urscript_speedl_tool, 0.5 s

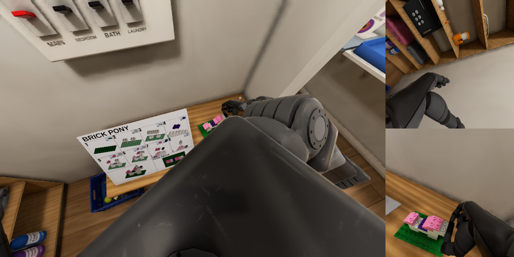R 183 610 407, -36 92 -16, -40 0 92, 17, tips 17 23 106, 17 65 108, 6 45 65, -10 42 57, -22 41 52. L -634 308 78, -52 -14 84, 81 -40 44, 96, tips 15 12 123, 21 -106 124, 4 -106 125, -13 -107 122, -28 -104 102. Base. Head -44 62. Camera 1437, 0 88 47, 100 0 0

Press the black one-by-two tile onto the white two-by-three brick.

speedl(in_tool([-0.003, 0.000, 0.007, 0.00, 0.00, 0.00]), a=5) # right
rq_move(219) # right
set_thumb([0.000, 0.000, 0.000]) # right
set_index([0.000, 0.000, 0.000]) # right
set_middle([0.000, 0.000, 0.000]) # right
set_ring([0.000, 0.000, 0.000]) # right
set_little([0.000, 0.000, 0.000]) # right
speedl(in_tool([0.000, -0.001, 0.000, 0.00, 0.00, 0.00]), a=5) # left
rq_move(0) # left
set_thumb([0.000, 0.000, 0.000]) # left
set_index([0.000, 0.000, 0.000]) # left
set_middle([0.000, 0.000, 0.000]) # left
set_ring([0.000, 0.000, 0.000]) # left
set_little([0.000, 0.000, 0.000]) # left
set_base([0.000, 0.000, 0.000])
set_head([0.00, 0.00])
